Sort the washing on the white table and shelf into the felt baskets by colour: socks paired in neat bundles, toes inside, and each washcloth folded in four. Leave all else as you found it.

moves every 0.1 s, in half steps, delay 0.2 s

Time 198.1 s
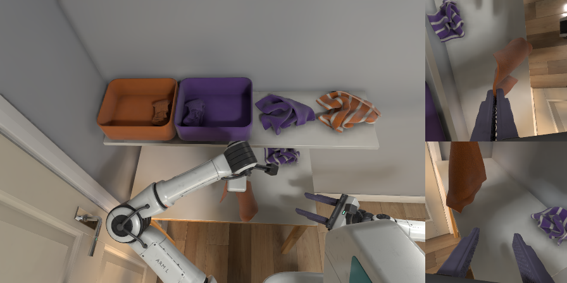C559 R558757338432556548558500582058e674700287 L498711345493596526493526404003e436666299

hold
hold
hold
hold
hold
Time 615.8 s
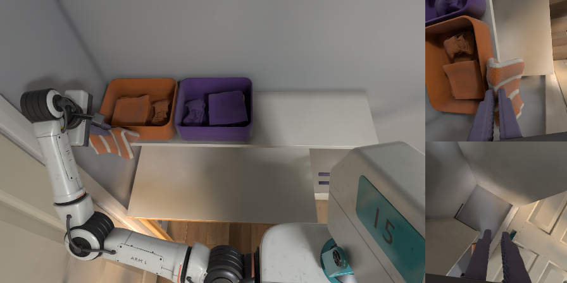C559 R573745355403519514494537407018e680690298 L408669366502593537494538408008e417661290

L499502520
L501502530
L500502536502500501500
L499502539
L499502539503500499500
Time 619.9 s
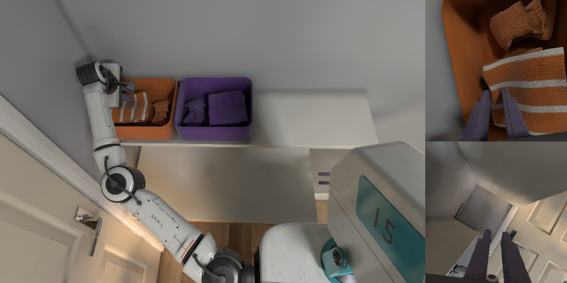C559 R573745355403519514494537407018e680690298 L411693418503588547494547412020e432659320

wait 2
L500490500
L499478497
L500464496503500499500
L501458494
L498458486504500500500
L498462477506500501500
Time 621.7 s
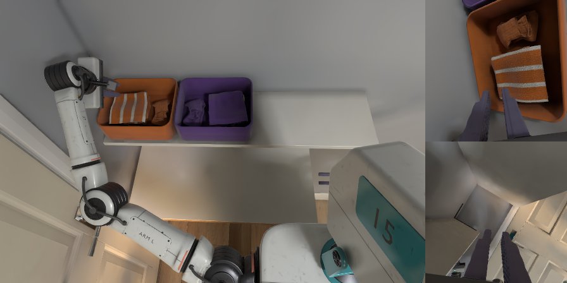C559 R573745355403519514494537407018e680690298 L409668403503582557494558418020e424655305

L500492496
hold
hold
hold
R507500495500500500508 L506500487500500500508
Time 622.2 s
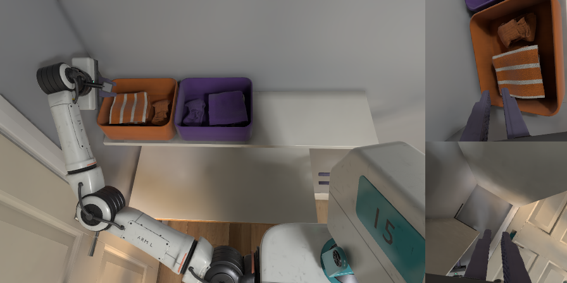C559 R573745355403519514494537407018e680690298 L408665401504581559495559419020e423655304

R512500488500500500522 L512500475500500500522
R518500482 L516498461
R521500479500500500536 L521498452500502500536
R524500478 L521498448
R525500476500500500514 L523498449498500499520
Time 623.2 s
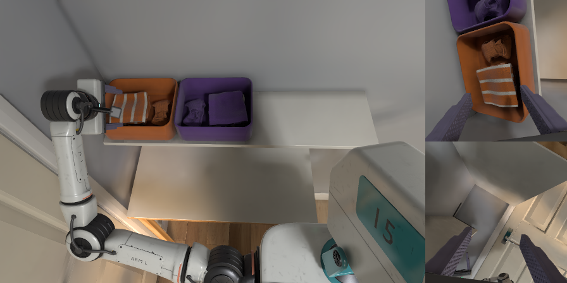C559 R584745346403519515493538408083e685687287 L418664379503581559495559419084e416665288

R524500478500500500514 L522500451498500499514
R525500476 L524500451
R524500478500500500511 L522498451498500499510
R520500481 L520498454
R519500483499500502506 L517498460500502500506
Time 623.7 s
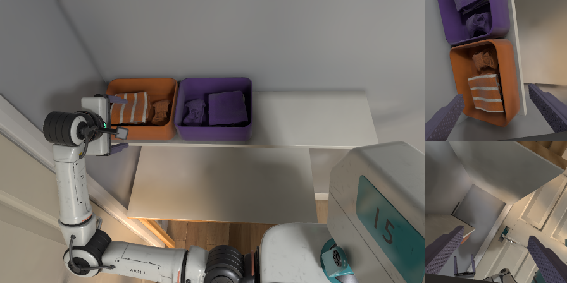C559 R591745340403519515494538408122e687685280 L424664365504581559495559420122e414670281

R515502487 L515500469
R511500492 L510500478498500499500
R504500495 L505500489
R501500498
hold
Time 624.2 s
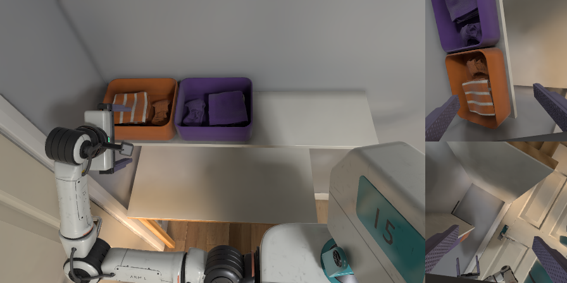C559 R595745337403519515493537407128e688684276 L427663357504581559495559419128e414672278

hold
hold
hold
hold
hold
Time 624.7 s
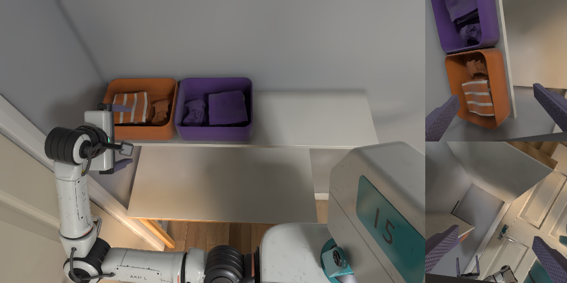C559 R595745336403519515493537407128e688684276 L427663357504581559495559419128e414672278

hold
hold
hold
hold
hold
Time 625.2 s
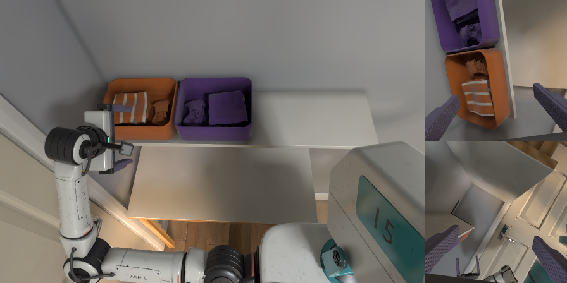C559 R595745336403519515493537407128e688684276 L427663357504581559495559419128e414672278

done
